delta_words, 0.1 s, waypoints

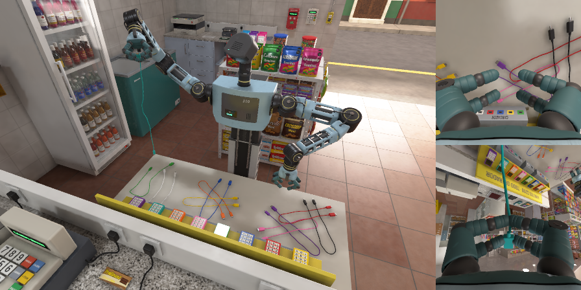R -347 328 1043, 19 67 -72, 97 0 26, 0, tips 19 -4 107, 19 5 108, -19 13 108, -19 -13 108. L 334 867 792, 0 100 0, 94 0 -35, 25, tips 19 21 109, 19 -20 109, -19 -20 109, -19 20 109. Base. Camera 1013, 0 61 80, 100 0 0

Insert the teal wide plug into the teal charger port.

R right 56 down 10 away 5 cw 1t500515485i500479476m500477477r500523477 L right 0 tipaway 0 close 1i500500500m500500500r500500500 B500500500
